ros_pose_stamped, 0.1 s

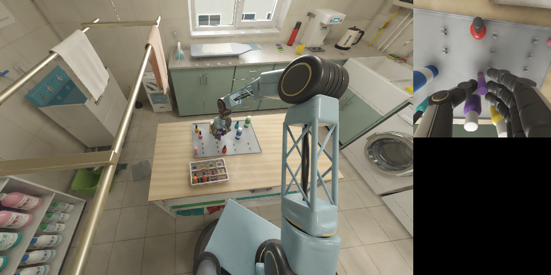R 594 480 78, -3 5 -100, -63 77 5, 17, tips 0 -21 175, 30 19 178, 0 19 179, -30 18 178. Base. Head 31 53. Camera 3 242 875, 51 31 -80, 51 -86 0
pose: {position: {x: 0.5942, y: 0.4798, z: 0.0779}, orientation: {x: 0.335, y: -0.942, z: -0.026, w: 0.005}}
gripper: {position: 0.0172}
thumb: {thumb_x: 0.0000, thumb_y: -0.0211, thumb_z: 0.1755}
index: {index_x: 0.0303, index_y: 0.0185, index_z: 0.1780}
middle: {middle_x: 0.0000, middle_y: 0.0195, middle_z: 0.1786}
ring: {ring_x: -0.0303, ring_y: 0.0182, ring_z: 0.1776}
base: {forward: 0.0000, left: 0.0000, turn_left: 0.000}
head: {pan: 0.539, tilt: 0.930}

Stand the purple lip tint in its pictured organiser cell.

pose: {position: {x: 0.5943, y: 0.4800, z: 0.0836}, orientation: {x: 0.335, y: -0.942, z: -0.026, w: 0.005}}
gripper: {position: 0.0020}
thumb: {thumb_x: 0.0000, thumb_y: -0.0171, thumb_z: 0.1750}
index: {index_x: 0.0303, index_y: 0.0171, index_z: 0.1780}
middle: {middle_x: 0.0000, middle_y: 0.0143, middle_z: 0.1777}
ring: {ring_x: -0.0303, ring_y: 0.0169, ring_z: 0.1776}
base: {forward: 0.0001, left: 0.0000, turn_left: 0.000}
head: {pan: 0.537, tilt: 0.929}
